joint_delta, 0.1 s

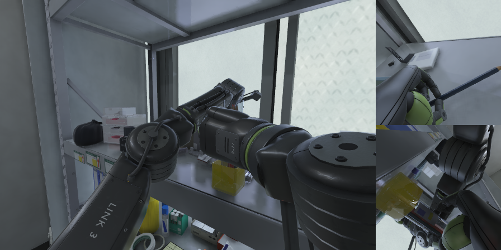R joints 144 10 -96 109 -147 41 -161, 401 188 1438, 96 26 9, -26 97 0, 32, tips 16 23 124, 24 69 125, 6 70 125, -10 43 56, -22 42 51. L joints 128 17 -121 30 88 -81 61, 679 343 1351, 23 3 -97, -59 -79 -16, 0, tips 18 -35 106, 19 -53 109, 6 -45 65, -10 -42 58, -21 -40 53. Torso joints 464. Camera 98 58 1494, 78 61 -14, 62 -79 0

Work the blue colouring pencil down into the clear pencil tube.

R500500500500500501500485t501511498i499495499m500495498r500500500l500500500 L536527499567473520548500t500496499i501503498m500500500r500500500l501500501
